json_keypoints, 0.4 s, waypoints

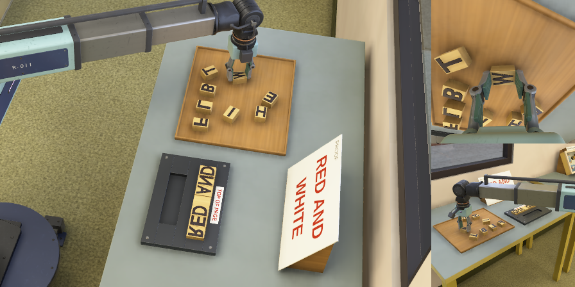R 710 392 32, 0 0 -100, 92 38 0, 41. Camera 770 -988 1439, -5 62 -78, 99 15 6
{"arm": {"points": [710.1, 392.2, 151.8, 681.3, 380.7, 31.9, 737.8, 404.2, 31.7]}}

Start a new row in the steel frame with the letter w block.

{"arm": {"points": [710.1, 392.2, 159.8, 688.3, 383.6, 39.9, 730.8, 401.3, 39.7]}}
